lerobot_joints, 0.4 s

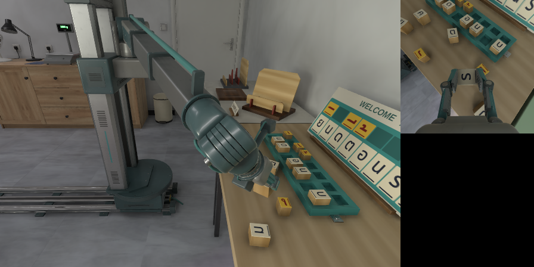R joints 68 81 270 272 42 -97 64, 545 -810 92, 52 47 -71, 72 -69 8, 39. Torso joints 695. Base. Camera 372 -1203 421, 3 89 -46, 100 -3 1
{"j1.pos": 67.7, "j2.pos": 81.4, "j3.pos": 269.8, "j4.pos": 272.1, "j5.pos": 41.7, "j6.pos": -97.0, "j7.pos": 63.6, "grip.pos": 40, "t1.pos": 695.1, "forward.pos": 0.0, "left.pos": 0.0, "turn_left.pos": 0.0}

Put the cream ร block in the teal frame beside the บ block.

{"j1.pos": 68.4, "j2.pos": 79.7, "j3.pos": 238.5, "j4.pos": 240.7, "j5.pos": 54.0, "j6.pos": -80.2, "j7.pos": 63.4, "grip.pos": 0, "t1.pos": 695.1, "forward.pos": -0.1, "left.pos": 0.0, "turn_left.pos": 0.0}
